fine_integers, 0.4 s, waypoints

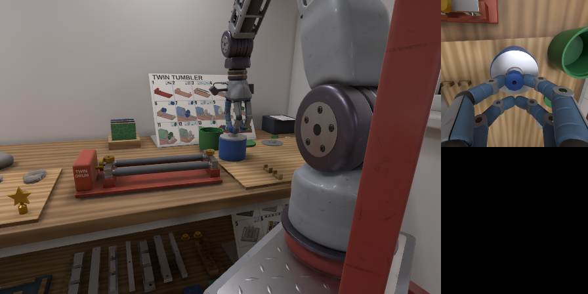R 683 -269 111, -3 -6 -100, 86 -51 0, 23, tips 19 -19 146, 18 19 146, -18 7 142, -18 -6 142. Base. Camera 205 420 290, 60 -75 -28, -78 -63 3
68288,-26922,11056,26950,15415,-936,2261,1861,-1921,14627,1842,1939,14596,-1842,716,14247,-1842,-572,14240,0,0,0

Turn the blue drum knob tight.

67439,-25642,10859,31318,2072,-1095,790,1821,-1340,14435,1842,960,14316,-1842,1211,14357,-1842,-1020,14362,-1,-4,-1
